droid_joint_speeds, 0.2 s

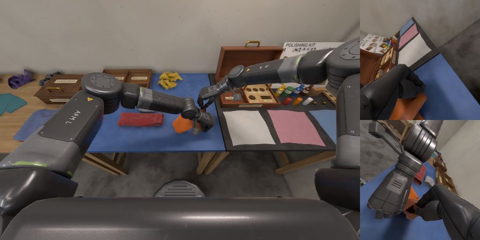R joints 106 30 -140 79 -5 41 84, 502 -127 129, 0 12 -99, 3 99 12, 0, tips 14 40 125, 19 52 126, 4 49 126, -13 47 122, -28 49 109. L joints 83 4 -116 83 83 -26 -2, 409 -139 43, 6 0 -100, -11 99 0, 0, tips 15 -42 126, 22 -48 125, 3 -49 127, -13 -47 122, -28 -49 110. Torso joints 362. Base. Head 0 54. Camera 68 -2 624, 58 0 -82, 0 -100 0

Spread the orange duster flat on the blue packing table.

[-0.02, -0.01, 0.10, -0.07, -0.21, 0.09, 0.18, 0.99, 0.000, 0.000, 0.000, 0.000, 0.000, 0.000, 0.000, 0.000, 0.000, 0.000, 0.000, 0.000, 0.000, 0.000, 0.000, 0.14, 0.08, 0.08, 0.18, 0.18, -0.11, -0.12, 1.00, 0.000, 0.000, 0.000, 0.000, 0.000, 0.000, 0.000, 0.000, 0.000, 0.000, 0.000, 0.000, 0.000, 0.000, 0.000, 0.000, 0.000, 0.000, 0.00, 0.00, 0.00]
